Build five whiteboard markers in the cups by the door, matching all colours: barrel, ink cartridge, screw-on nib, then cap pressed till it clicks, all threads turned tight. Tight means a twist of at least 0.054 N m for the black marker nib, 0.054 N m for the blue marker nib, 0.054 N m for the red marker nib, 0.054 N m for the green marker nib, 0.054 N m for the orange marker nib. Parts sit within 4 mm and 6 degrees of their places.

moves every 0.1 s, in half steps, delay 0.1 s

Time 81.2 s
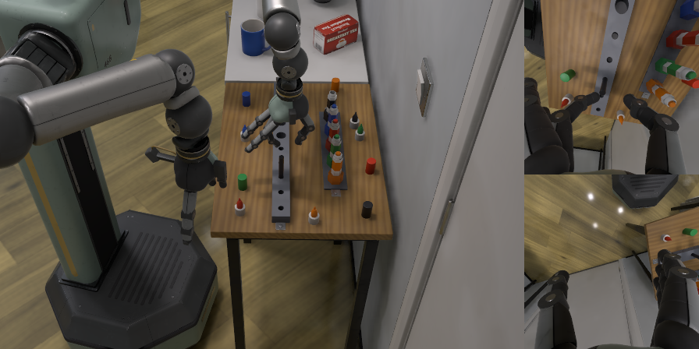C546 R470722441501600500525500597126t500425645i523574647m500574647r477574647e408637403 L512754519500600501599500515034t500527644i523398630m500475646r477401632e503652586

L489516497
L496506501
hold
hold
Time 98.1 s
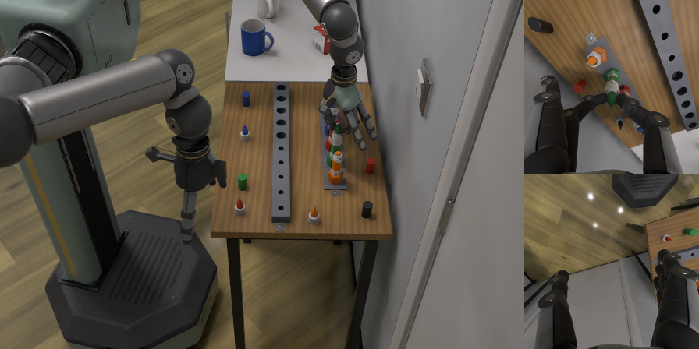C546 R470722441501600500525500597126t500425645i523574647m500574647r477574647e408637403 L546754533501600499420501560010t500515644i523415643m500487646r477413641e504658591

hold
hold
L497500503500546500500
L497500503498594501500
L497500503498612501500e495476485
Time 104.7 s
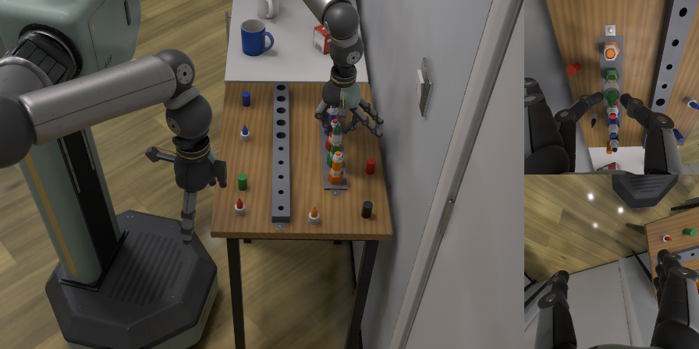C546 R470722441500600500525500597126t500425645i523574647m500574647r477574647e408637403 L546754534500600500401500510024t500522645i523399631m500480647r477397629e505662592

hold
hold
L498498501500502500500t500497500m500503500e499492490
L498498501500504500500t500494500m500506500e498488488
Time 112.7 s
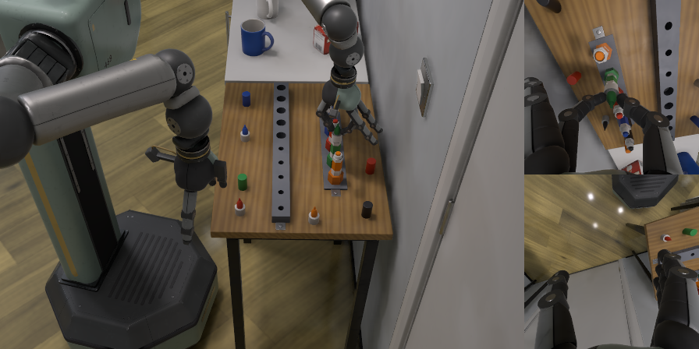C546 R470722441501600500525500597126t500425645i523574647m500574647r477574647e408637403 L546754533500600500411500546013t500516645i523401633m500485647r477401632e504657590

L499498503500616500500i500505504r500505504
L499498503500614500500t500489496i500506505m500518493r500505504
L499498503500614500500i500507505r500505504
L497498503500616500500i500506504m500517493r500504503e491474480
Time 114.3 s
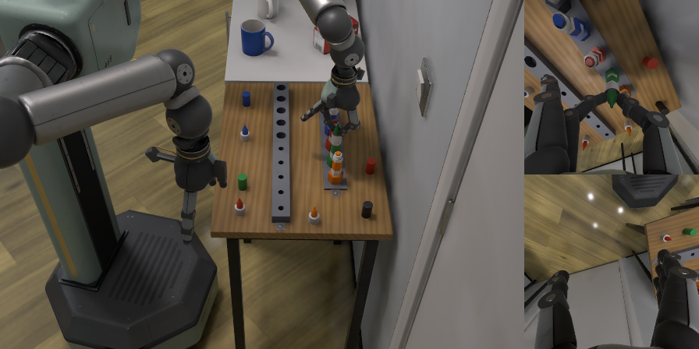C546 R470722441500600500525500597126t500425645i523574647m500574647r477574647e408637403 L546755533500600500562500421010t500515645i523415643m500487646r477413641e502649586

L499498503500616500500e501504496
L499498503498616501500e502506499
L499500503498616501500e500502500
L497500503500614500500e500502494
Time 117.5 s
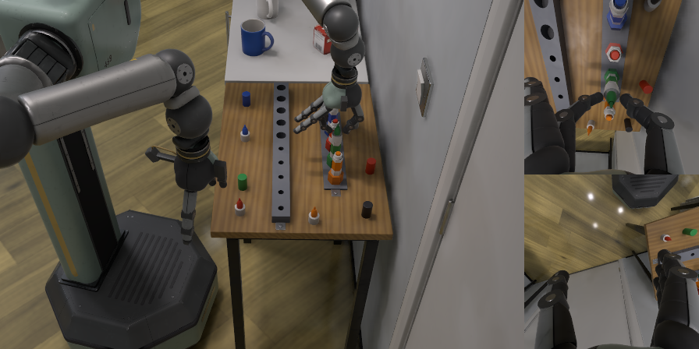C546 R470722441500600500525500597126t500425645i523574647m500574647r477574647e408637403 L546755534499600500600501509024t500522645i523401632m500480646r477397629e504659590

L498498501499390498500e501502496
L499498503500388500500e501504496
L499498503500390500500e500502494
L499498503500388500500e501504496
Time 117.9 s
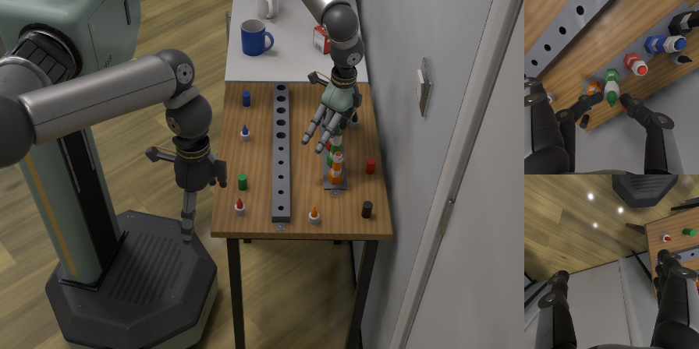C546 R470722441500600500525500597126t500425645i523574647m500574647r477574647e408637403 L546755533500600500552500586024t500522645i523401632m500480646r477397629e504658590

L497500503500396500500e501504496
L497500503500434500500
L499498503500476500500
hold
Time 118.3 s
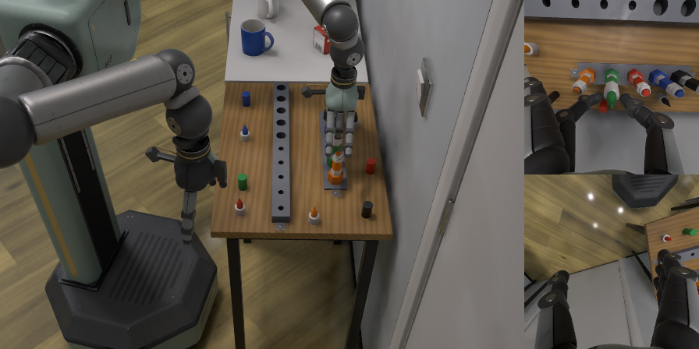C546 R470722441500600500525500597126t500425645i523574647m500574647r477574647e408637403 L546755533500600500504500600024t500522645i523401632m500480646r477397629e504659590

hold
L497500503500502500500t500498500i500497497m500501500
L499500503500504500500t500495500m500505500
L499498503500506500500
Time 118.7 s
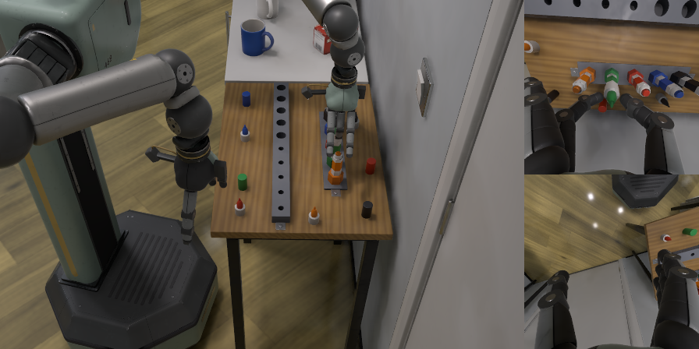C546 R470722441500600500525500597126t500425645i523574647m500574647r477574647e408637403 L546755533499600500505500600022t500521645i523401633m500481646r477397629e504659590

L499498503500512500500t500495500m500505500
L499498503500552500500t500495500i500496496m500505500
L498498501498594501500t500497500m500502500e495476485
L498498501498614501500t500495498i500497497m500508497r500501501
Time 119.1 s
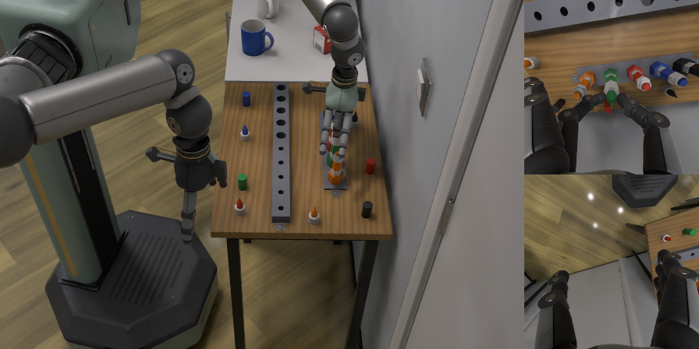C546 R470722441500600500525500597126t500425645i523574647m500574647r477574647e408637403 L546755533499600500542500591013t500516645i523402633m500485647r477397629e504656589

L497498503500618500500t500490495i500500499m500516492r500504504
L497500503500618500500t500486493i500503502m500522489r500508506
L499498503498620501500i500505504r500508506e490470482
L499498504498616501500t500486494i500504503r500506505
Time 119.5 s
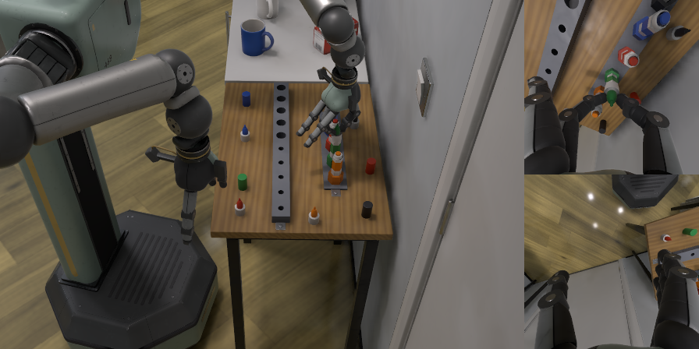C546 R470722441500600500525500597126t500425645i523574647m500574647r477574647e408637403 L546755533499600500597501525010t500514644i523408638m500487646r477404635e502650586

L499498503500618500500i500502502r500507505
L499498503500616500500t500487495i500502501r500507504e494488489
L499498503498614501500i500502501r500507504e499500498
L499500503498612501500r500507504e503508501
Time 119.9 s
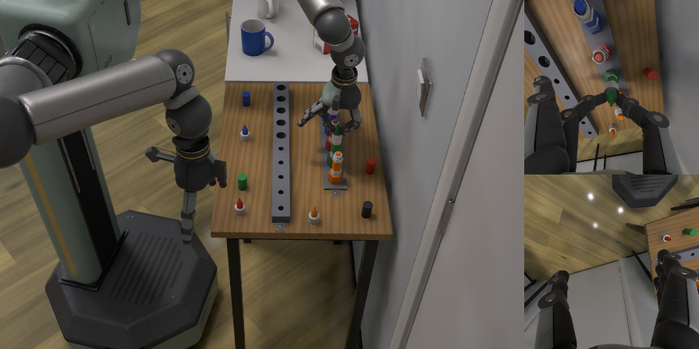C546 R470722441501600500525500597126t500425645i523574647m500574647r477574647e408637403 L546755533499600501581501442010t500514644i523413641m500487646r477412640e501646584

L499500503500612500500r500507504e499502498
L499498503500614500500e498498494
L496498501498612501500r500506503e501502496
L496498501498602501500e504510499
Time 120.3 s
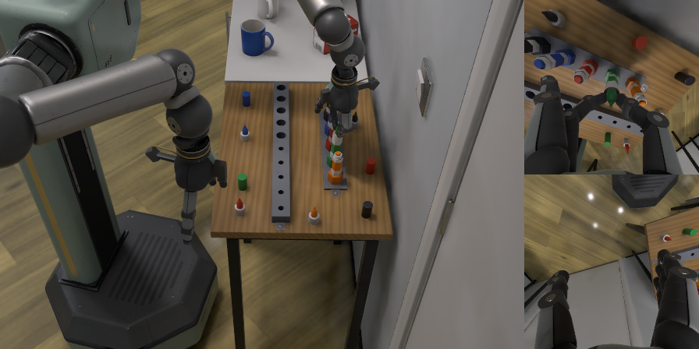C546 R470722441500600500525500597126t500425645i523574647m500574647r477574647e408637403 L546755533500600500510501400010t500514644i523415643m500487646r477419644e500646584

L499498503500588500500e506520506
L499498503500574500500e509526508
L499498503500562500500e507522508
L499498503500538500500
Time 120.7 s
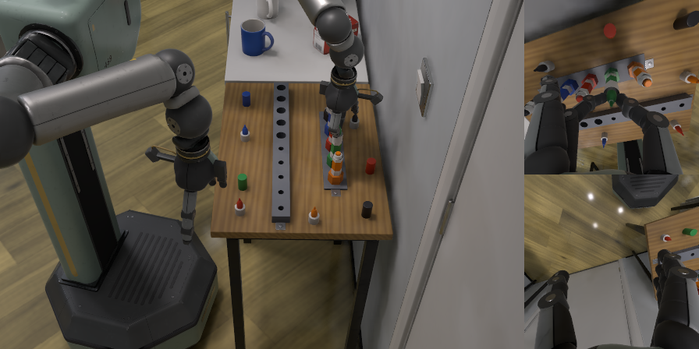C546 R470722441501600500525500597126t500425645i523574647m500574647r477574647e408637403 L546755533500600501455501411010t500514644i523415643m500487646r477421645e502650586

L499498503500516500500
hold
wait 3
L501498502
hold
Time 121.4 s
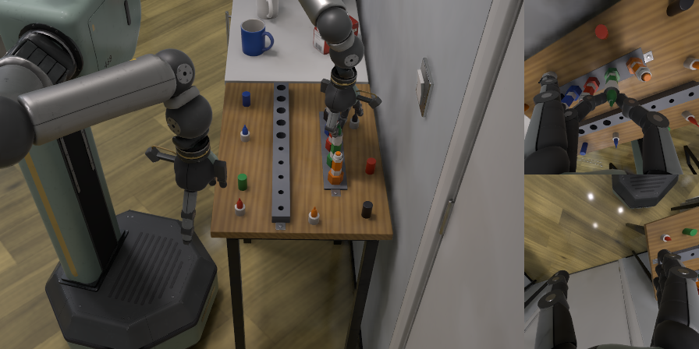C546 R470722441501600500525500597126t500425645i523574647m500574647r477574647e408637403 L546755533500600501449501414010t500514644i523415643m500487646r477421645e502650586

L501498502
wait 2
Lt500488495m500519492r500501500
L499496503t500494498i500498499m500509497
Lt500501500i500499500m500500501r500499500
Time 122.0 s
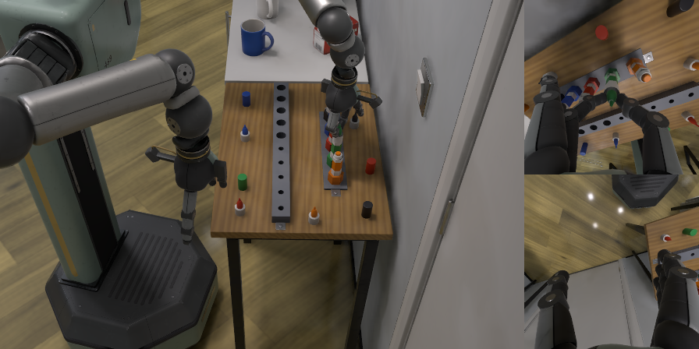C546 R470722441501600500525500597126t500425645i523574647m500574647r477574647e408637403 L546755533500600501449501414010t500515644i523415643m500487646r477422645e502650586

L499494503m500499500r500499500
Lt500501500
L499492503t500501500m500499499
L499476503t500503500i500497498m500498499r500496498
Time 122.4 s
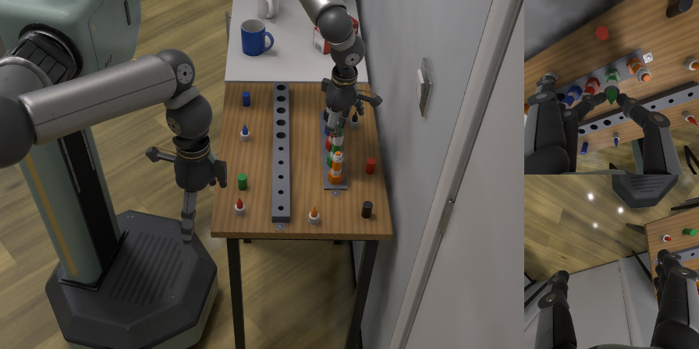C546 R470722441500600500525500597126t500425645i523574647m500574647r477574647e408637403 L546754533500600501449501414014t500516645i523415642m500485646r477421645e502649586

L494458500500496500500t500507500i500494496m500494500r500493496
L475448489500476500500t500510500i500489492m500490500r500486492
L456446474500452500500t500512500i500490493m500488501r500486492
L434464458500436500500i500490492r500487491
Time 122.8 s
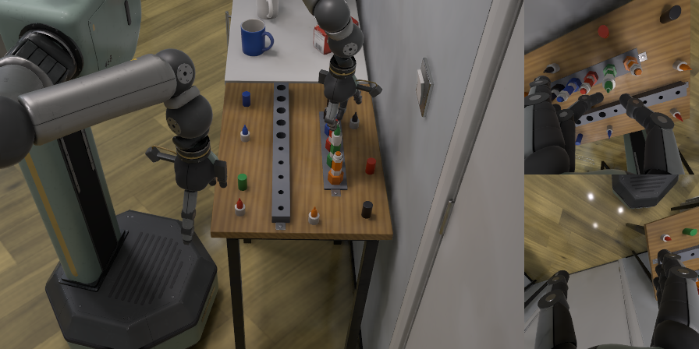C546 R470722441500600500525500597126t500425645i523574647m500574647r477574647e408637403 L542744530500600501465501406030t500524645i523406636m500477646r477409638e500644587

L418486449500428500500i500492493r500491493
L413500444500424500500r500493494
L409504441500422500500i500497498r500492493e498504469
L409508441500422500500t500501500r500496496e498506461
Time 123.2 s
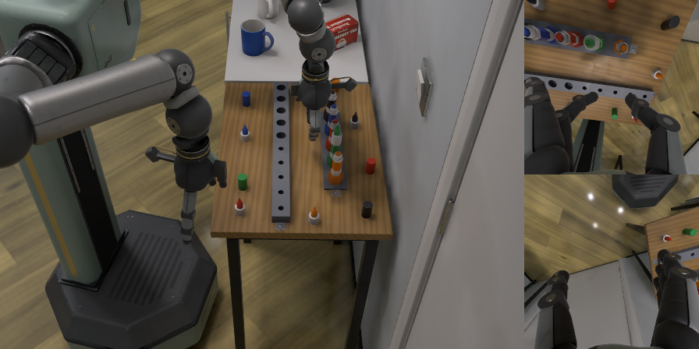C546 R470722441500600500525500597126t500425645i523574647m500574647r477574647e408637403 L523743518500600501521501402040t500530645i523402634m500472647r477400632e500645584

L410510443500422500500r500497497e496506455
L410518443500420500500i500496497e494510449
L415522446499422498500e496522449
L413532446500422500500e494524443
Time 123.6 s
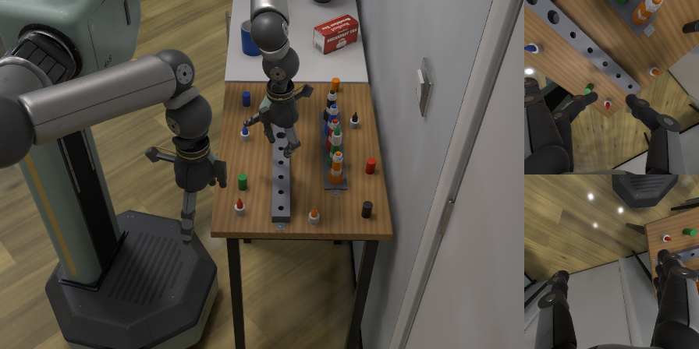C546 R470722441500600500525500597126t500425645i523574647m500574647r477574647e408637403 L504747505500600501571500430041t500530645i523398630m500472647r477401632e499648574

L420540448498422501500r500496496e491526440
L426556455500422500500i500498498
L437568462500424500500
L458566476498436501500
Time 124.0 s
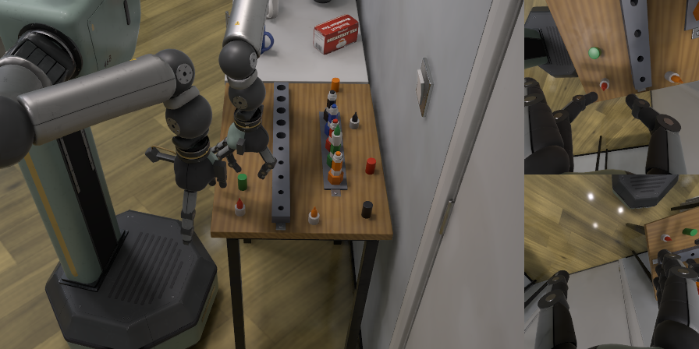C546 R470722441501600500525500597126t500425645i523574647m500574647r477574647e409637403 L488759495500600501598501481041t500530645i523399631m500472647r477400632e498658561

L480556490497452499500
L491538499499470498500
L494518502500484500500
L498506501
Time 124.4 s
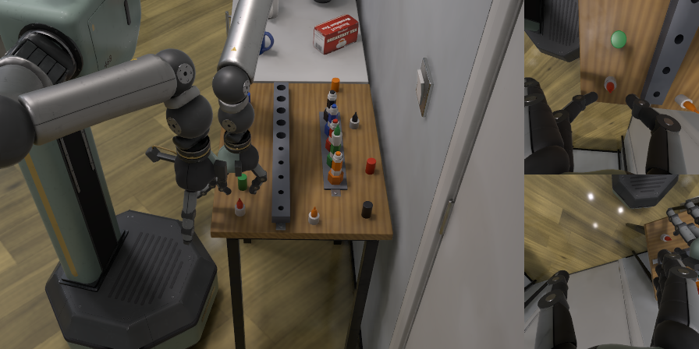C546 R470722442500600500525500597126t500425645i523574647m500574647r477574647e409636403 L485767493500600501600500505041t500530645i523399631m500472647r477400632e498665559

hold
hold
hold
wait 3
L498514501t500497500i500498498m500504500r500497497
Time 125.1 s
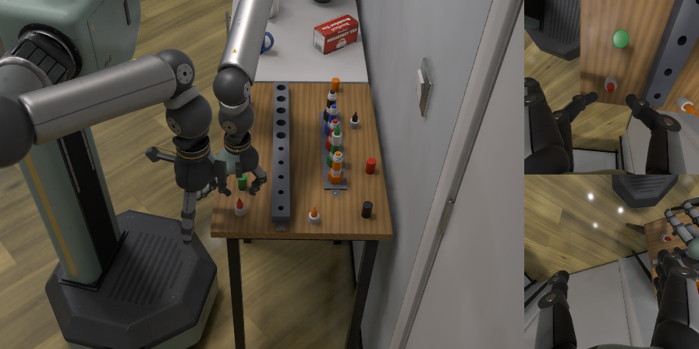C546 R470722441501600500525500597126t500425645i523574647m500574647r477574647e409636403 L485768493500600501600500506041t500530645i523399631m500472647r477400632e498666559

L496528499t500493500m500507500
L496536499t500490500m500510500
L498536501t500488500m500512500
L498528501t500489500m500510500
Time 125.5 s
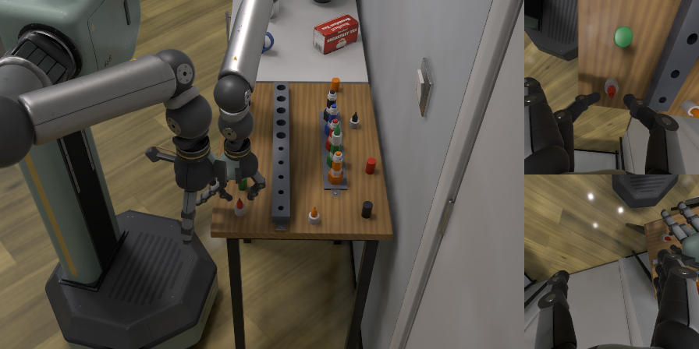C546 R470722441501600500525500597126t500425645i523574647m500574647r477574647e409636403 L485774492500600501600500506028t500524645i523400631m500479647r477401632e497671557

L497518503t500496499i500498498m500506498r500497497
L499508503t500499500m500501500r500496497
Lt500499500m500501500
Lt500495499i500499499m500508498r500497498
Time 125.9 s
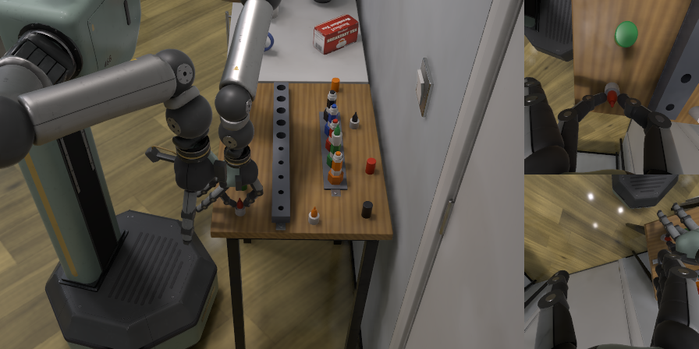C546 R470722441501600500525500597126t500425645i523574647m500574647r477574647e409636403 L485778492500600501600500506015t500518645i523400632m500485646r477400632e497672557

Lt500490496i500502501m500515494r500503502
Lt500488495i500505504m500518492r500507505
Li500506505m500516493r500509507
L499496503500498500500t500489496i500505503m500516493r500506504
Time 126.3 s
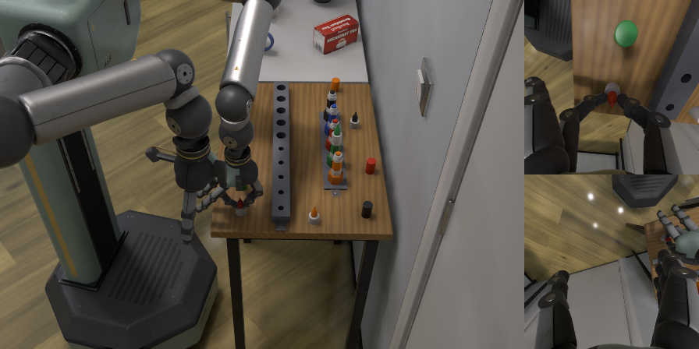C546 R470722441500600500525500597126t500425645i523574647m500574647r477574647e409636403 L485778492500600501600500506010t500516644i523406636m500488646r477406636e497672557

L499478504500490500500i500503502r500502502
L504456505500478500500i500502502
L514436517500456500500i500506503r500499499e507456521
L526424529499436498500i500504503e510434537
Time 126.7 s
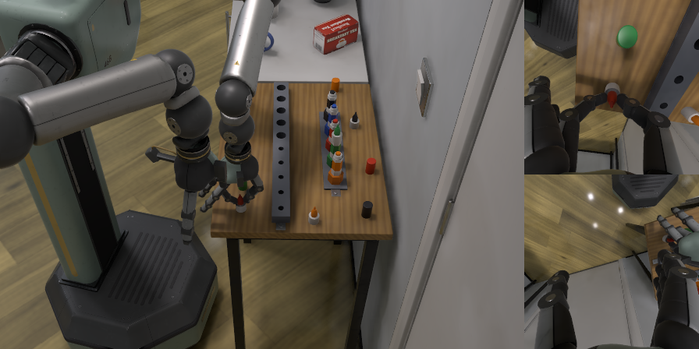C546 R470722441500600500525500597126t500425645i523574647m500574647r477574647e409636403 L486772493499600501598501519010t500516644i523409639m500487646r477411640e498667559

L546426546499424498500i500501501r500502501e510428551
L559434559500420500500r500504502e513446565
L570448568500416500500e513460572
L576460572500416500500r500504502e511472572
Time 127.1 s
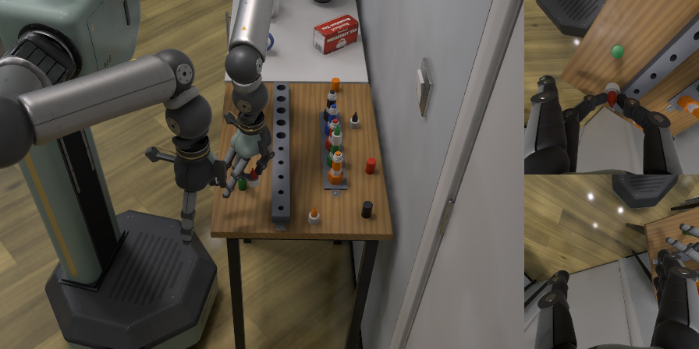C546 R470722441501600500525500597126t500425645i523574647m500574647r477574647e409637403 L497757503500600500572500569010t500516644i523413641m500487646r477414641e501655573

L577470576500416500500r500505502e510482575
L577478574500416500500e505484568
L577482574500416500500r500505502e502486558
L577486576500418500500e502498558
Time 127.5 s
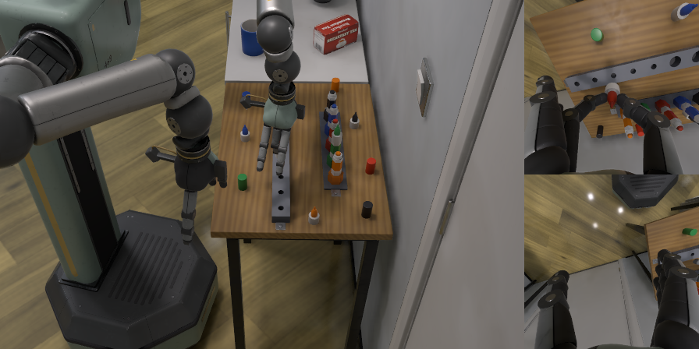C546 R470722441500600500525500597126t500425645i523574647m500574647r477574647e408637403 L514751519500600499516501599010t500516644i523413641m500487646r477419644e502651589

L580490577500418500500e503510554
L580494577502416499500e501510548
L579496575502416499500e498498532
L576496572500420500500e499502528
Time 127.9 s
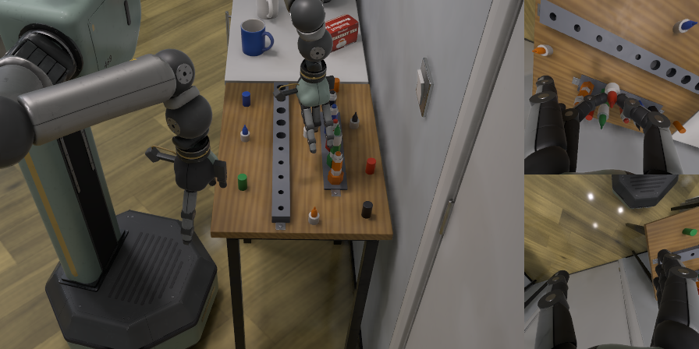C546 R470722441501600500525500597126t500425645i523574647m500574647r477574647e408637403 L530749533500600500462500592010t500516644i523413641m500487646r477421644e503652598

L565496563499432498500e501510523
L548500550501448497500e502512512
L528500529502468499500
L513498515500484500500
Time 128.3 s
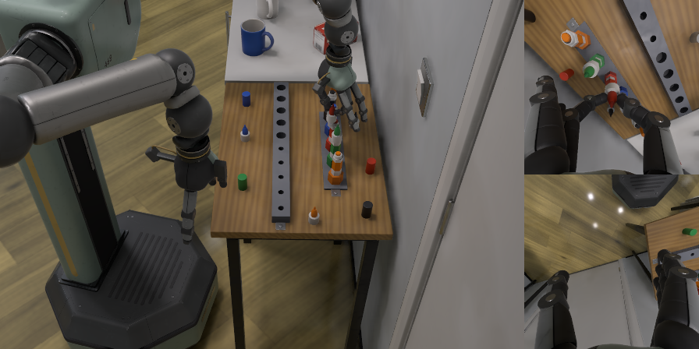C546 R470722442500600500525500597126t500425645i523574647m500574647r477574647e408637403 L545749547500600500419500559010t500516644i523413641m500487646r477421644e503653603

hold
L499498503
hold
hold
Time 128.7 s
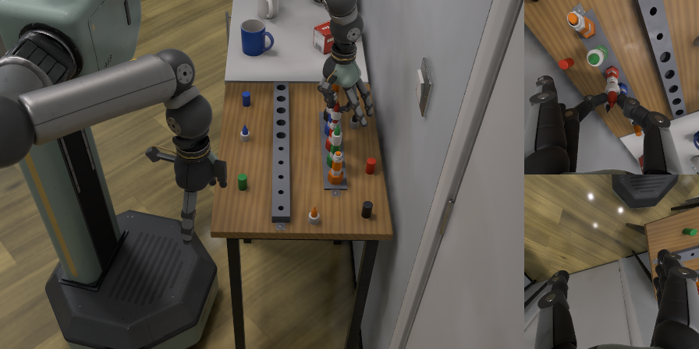C546 R470722442500600500525500597126t500425645i523574647m500574647r477574647e408637403 L547749548500600500417500556010t500516644i523413641m500487646r477421644e503653604

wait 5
L498502501497500499500
L496508501
L496510501
L498510501
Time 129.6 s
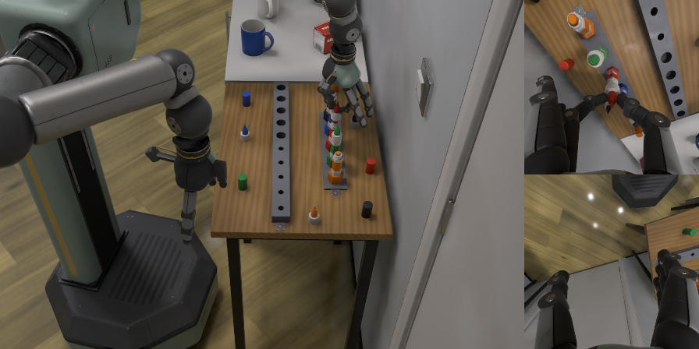C546 R470722442500600500525500597126t500425645i523574647m500574647r477574647e408637403 L546750548500600499417501556010t500516644i523413641m500487646r477421644e503654605

L499510503
L499510503
L499510503
L498510501
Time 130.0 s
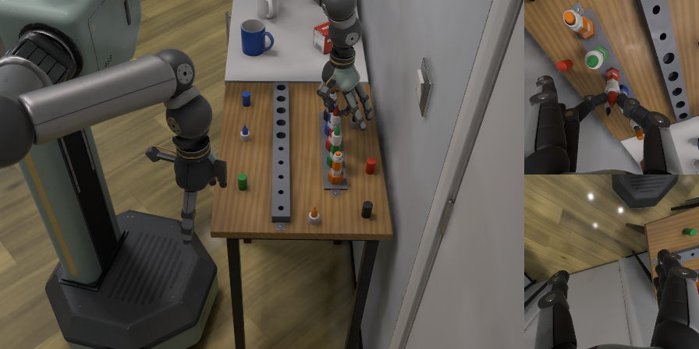C546 R470722441500600500525500597126t500425645i523574647m500574647r477574647e408637403 L546753548501600499417501556010t500516644i523413641m500487646r477421644e503656604

L496508501
hold
L499498503
hold
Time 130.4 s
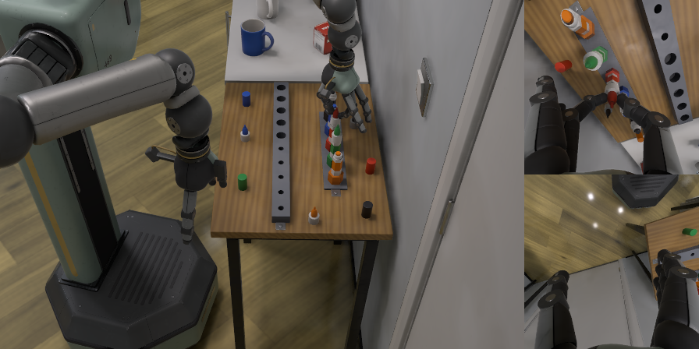C546 R470722441501600500525500597126t500425645i523574647m500574647r477574647e408637403 L546754548501600499417501556010t500516644i523413641m500487646r477421644e503656604

hold
hold
hold
hold
L499500503500546500500
